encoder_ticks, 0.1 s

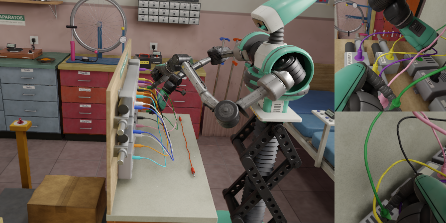R joints 62 59 -84 98 54 -40 -62, 546 -256 926, 68 -37 -63, 1 87 -50, 3, tips 16 35 125, 16 60 126, 7 45 63, -10 43 57, -21 42 52. L joints 50 12 -44 98 42 -70 -49, 544 -64 1127, 65 1 -76, 0 100 1, 4, tips 16 -33 124, 16 -58 126, 7 -45 64, -10 -42 57, -21 -42 52. Torso joints 375. Base. Camera 561 1454 1590, -6 -93 -36, -100 4 6
2753,2715,1088,3166,2663,1599,1341,3,16,35,125,16,60,126,7,45,63,-10,43,57,-21,42,52,2620,2189,1552,3167,2521,1246,1489,4,16,-33,124,16,-58,126,7,-45,64,-10,-42,57,-21,-42,52,375,0,0,2048

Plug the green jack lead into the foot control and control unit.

2755,2706,1089,3149,2667,1604,1331,0,16,44,122,17,51,123,7,45,63,-10,42,57,-21,42,52,2629,2186,1556,3144,2544,1250,1466,0,17,-41,122,18,-49,124,7,-45,64,-10,-42,57,-21,-42,52,375,0,0,2048
